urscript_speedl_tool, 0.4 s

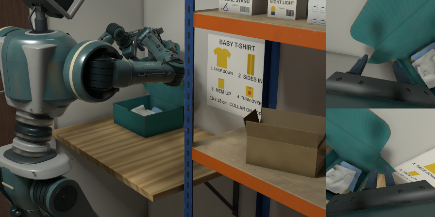R 45 464 1973, 54 66 52, 84 -50 -23, 20. L -102 466 2161, 48 64 60, -4 70 -71, 70. Base. Camera 754, 0 31 95, 100 1 0

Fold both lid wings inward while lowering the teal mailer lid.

speedl(in_tool([0.001, 0.000, 0.012, 0.00, 0.00, 0.00]), a=5) # right
rq_move(116) # right
speedl(in_tool([0.001, -0.001, 0.011, 0.00, 0.00, 0.00]), a=5) # left
rq_move(93) # left
set_base([0.000, 0.000, 0.000])
